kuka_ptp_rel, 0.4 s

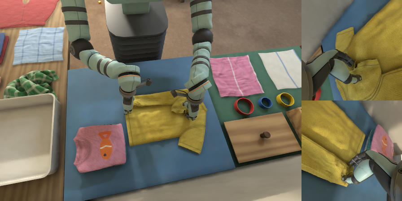R joints 45 14 -31 88 66 -136 106, 497 -95 27, -38 0 -93, 89 -29 -36, 38, tips 13 14 105, 17 65 105, 3 65 105. L joints 48 15 -18 74 55 -120 77, 566 160 28, -37 0 -93, -91 -21 36, 38, tips 12 -14 104, 18 -65 105, 3 -65 105. Torso joints 239. Base. Camera 758 -77 681, -37 12 -92, 17 98 6

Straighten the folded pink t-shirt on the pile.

R: PTP_REL {A1 0.08, A2 0.79, A3 -1.08, A4 0.60, A5 -3.75, A6 2.55, A7 0.67}
R: GRIP(36.8)
L: PTP_REL {A1 -0.16, A2 0.87, A3 -1.13, A4 0.67, A5 -2.72, A6 4.29, A7 -1.17}
L: GRIP(37.0)
L: SET_thumb({thumb_x -0.2, thumb_y -1.2, thumb_z 0.1})
L: SET_middle({middle_x 0.1, middle_y 1.3, middle_z 0.3})
